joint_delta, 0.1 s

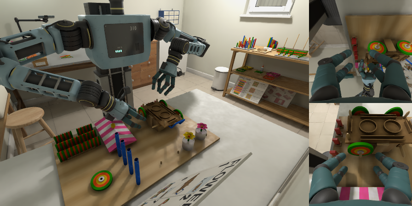R joints 72 73 -100 127 -77 36 -143, 354 -107 43, 4 71 -71, 100 -3 3, 65, tips 18 -41 131, 19 41 131, -19 40 131, -19 -40 131. L joints 42 60 -55 144 -104 71 73, 302 61 105, 4 -54 -84, 100 -2 5, 38, tips 19 27 131, 19 -27 131, -19 -27 131, -19 27 131. Torso joints 654. Base. Camera 829 -360 429, -69 51 -51, 59 80 0

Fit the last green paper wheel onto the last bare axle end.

R500500500500500500500490t500505500i500495500m500495500r500505500 Lt500500500i500500500m500500500r500499500 B500500500
